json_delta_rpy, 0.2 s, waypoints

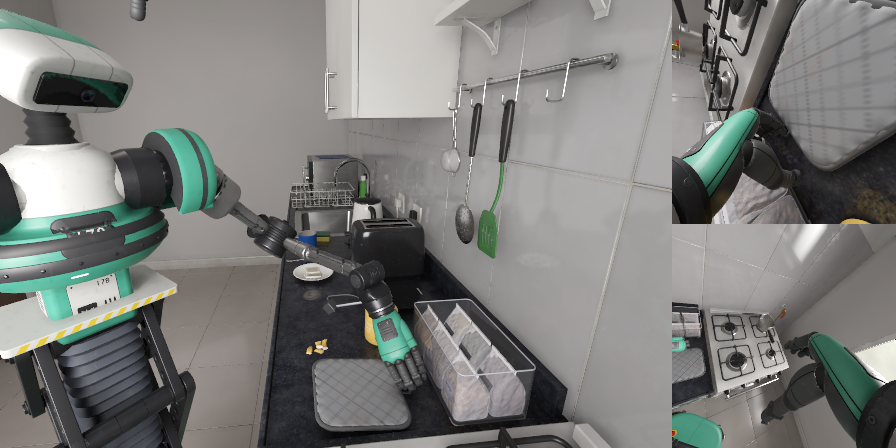R 361 44 675, 0 0 -100, 100 0 0, 96, tips 15 -12 123, 21 106 124, 4 106 125, -13 107 122, -28 104 102. L 470 410 27, 14 46 -88, -69 68 25, 61, tips 15 -9 124, 20 -83 126, 4 -86 125, -12 -87 122, -27 -88 109. Camera 747 -151 550, -60 74 -29, 78 63 -1

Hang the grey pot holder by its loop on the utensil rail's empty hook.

{"right": {"position": {"x": 0.9, "y": 0.3, "z": -0.1}}, "left": {"position": {"x": -17.8, "y": -16.7, "z": -3.3}, "rotation": {"roll": 0.2, "pitch": 0.6, "yaw": -0.1}, "grip": 0.66, "thumb": {"thumb_x": 0.1, "thumb_y": 0.3, "thumb_z": 0.0}, "index": {"index_x": 2.9, "index_y": -3.9, "index_z": -0.1}, "middle": {"middle_x": 0.0, "middle_y": -0.2, "middle_z": 0.0}, "ring": {"ring_x": 0.0, "ring_y": 0.2, "ring_z": 0.0}, "little": {"little_x": 0.1, "little_y": 0.2, "little_z": 0.0}}}
